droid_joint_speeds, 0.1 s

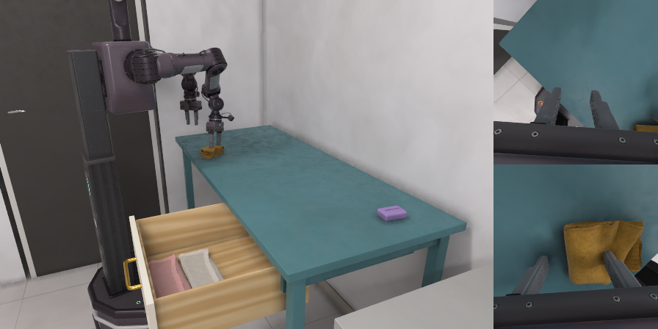R joints 93 -7 -125 71 -67 21 40, 443 13 851, -16 -14 -98, -76 -61 21, 76. L joints 102 55 -117 112 -72 0 1, 429 249 927, 0 0 -100, 58 -82 0, 40. Torso joints 773. Base. Camera -317 -1552 1383, 49 80 -35, 85 -53 -3

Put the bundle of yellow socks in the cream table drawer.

[-0.01, 0.18, 0.05, 0.23, 0.08, -0.11, 0.05, 0.67, 0.00, -0.01, 0.00, 0.00, 0.00, 0.00, 0.01, 0.63, 0.000, 0.000, 0.000, 0.00]
